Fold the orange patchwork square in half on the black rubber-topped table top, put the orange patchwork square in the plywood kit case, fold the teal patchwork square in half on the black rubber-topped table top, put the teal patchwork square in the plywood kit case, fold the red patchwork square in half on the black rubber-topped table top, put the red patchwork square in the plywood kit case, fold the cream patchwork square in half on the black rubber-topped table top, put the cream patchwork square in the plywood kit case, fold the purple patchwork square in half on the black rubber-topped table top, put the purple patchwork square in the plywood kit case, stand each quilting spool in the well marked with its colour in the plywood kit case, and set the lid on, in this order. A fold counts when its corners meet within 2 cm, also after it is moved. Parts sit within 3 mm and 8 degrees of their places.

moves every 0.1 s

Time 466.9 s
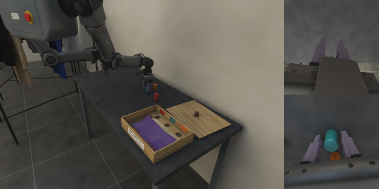C529 R511656552500600500445500584039e459576486 L429638570498600505531506405028e356583520

hold
R500500500500500500495
R500500500
R500500500500500500495
hold
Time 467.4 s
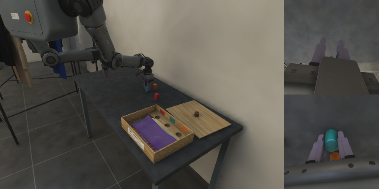C529 R511656552500600500445500584030e459576486 L429638570498600505531506405028e356583520

R500500500500500500495
hold
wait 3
Re503503494
Re504505490
R501500499e504504490
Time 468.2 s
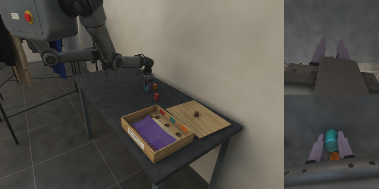C529 R511656552500600500445500584029e460577484 L429638570498600505531505405028e356583520

R501497500e504504490
R500491500e503504491
R500485500
R499481500
R500477499
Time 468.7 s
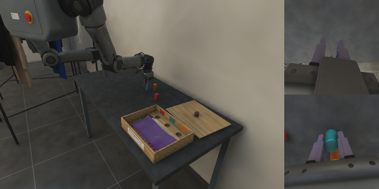C529 R511650552500600500445500584029e461579480 L429638570498600505531505405028e356583520

R501473497
R502473492
R504475484
R506478476
R508485467
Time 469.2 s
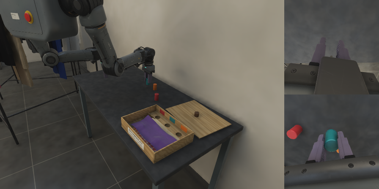C529 R513636545500600501445499584029e463581471 L429638570498600505531505405028e356583520

R509492462499500500500
R509496459
R510498457
R510500456
R510500455
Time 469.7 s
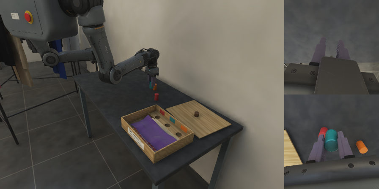C529 R518633522500600500445500584029e460585455 L429638570498600505531505405028e356583520

R511500454
R511500453
R511500453
R511500453
R511500454e480501492
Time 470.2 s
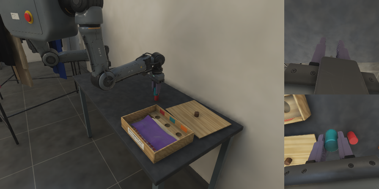C529 R524633496500600500445500584029e453587443 L429638570498600505531505405028e356583520

R511501454e478501499
R510501454e482501501
R510500455e487500503
R510500456e492500502
R510500458e496500500
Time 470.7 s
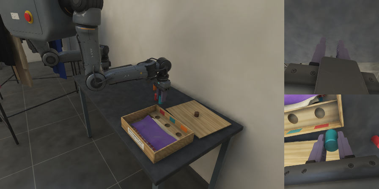C529 R530633471500600500445500584029e444587444 L429638570498600505531505405028e356583520

R509501459e499500500
R509501461e501500500
R509502464e503500500
R508505467
R507509471
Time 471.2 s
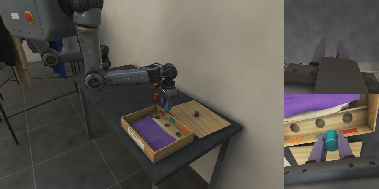C529 R535635450500600500445500584029e445587445 L429638570499600505531505405028e356583520

R506513477
R504517485
R502519493
R500517498
R500513499
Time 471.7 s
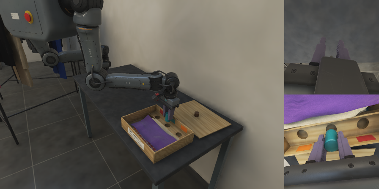C529 R537644443500600500445500584029e446587445 L429638570498600505531505405028e356583520

R500507500
hold
hold
hold
R500503500
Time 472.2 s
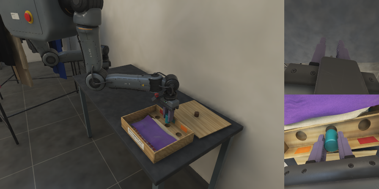C529 R537646443500600500445500584029e446587445 L429638570498600505531506405028e356583520

R500506500
R501508500
R501508500
R501507500
R500507500
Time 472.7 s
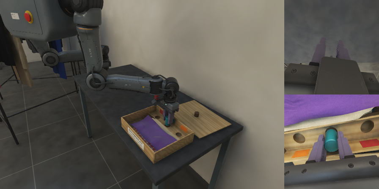C529 R537649443500600500445500584029e447587445 L429638570498600505531506405028e356583520

R500507500
R500506500
R500505500
R500504500
R500504500
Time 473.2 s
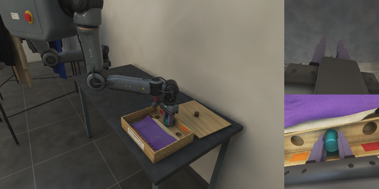C529 R537653443500600500445500584029e447587445 L429638570498600505531506405028e356583520

R500505500
R500505500
R500504500
R500503500
hold
hold
